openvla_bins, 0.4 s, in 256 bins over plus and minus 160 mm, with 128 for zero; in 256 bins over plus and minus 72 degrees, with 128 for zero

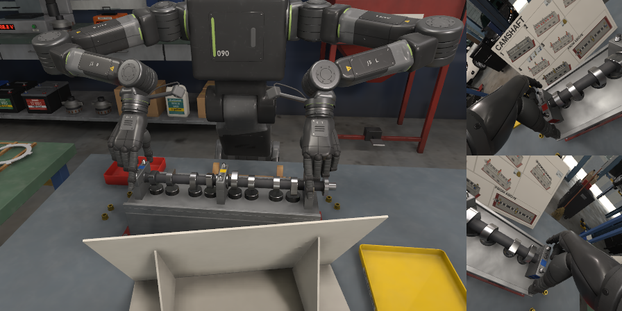R -219 37 796, 3 86 50, -15 50 -85, 72, tips 15 -12 123, 15 106 124, 7 44 74, -10 40 64, -22 39 59. L 168 53 751, 2 86 51, 13 -50 85, 72, tips 15 12 123, 15 -106 124, 6 -44 75, -10 -40 66, -21 -39 59. Base. Camera 582, -2 -86 -50

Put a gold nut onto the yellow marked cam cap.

128 119 123 128 128 128 167 128 137 130 128 123 129 128 128 128 128 128 129 128 128 128 128 119 123 128 128 128 158 128 120 129 128 137 129 128 128 128 128 128 128 128 128 128 128 128 128
